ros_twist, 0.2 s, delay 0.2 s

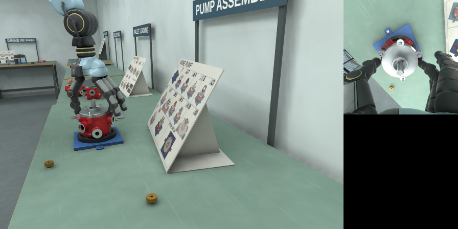R 552 -175 116, 4 1 -100, 80 -59 2, 100, tips 0 -66 177, 30 95 176, 0 58 178, -30 95 177. Base. Camera 437 -1064 338, 40 87 -28, 90 -42 -2

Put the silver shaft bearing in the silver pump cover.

twist: {linear: {x: -0.001, y: 0.010, z: 0.074}, angular: {x: 0.00, y: 0.00, z: 0.00}}
gripper: {position: 0.101}
thumb: {thumb_x: 0.000, thumb_y: 0.018, thumb_z: 0.001}
index: {index_x: 0.000, index_y: 0.033, index_z: -0.025}
middle: {middle_x: 0.000, middle_y: -0.044, middle_z: 0.000}
ring: {ring_x: 0.000, ring_y: 0.026, ring_z: -0.020}
cmd_vel: {linear: {x: 0.000, y: 0.000}, angular: {z: 0.00}}
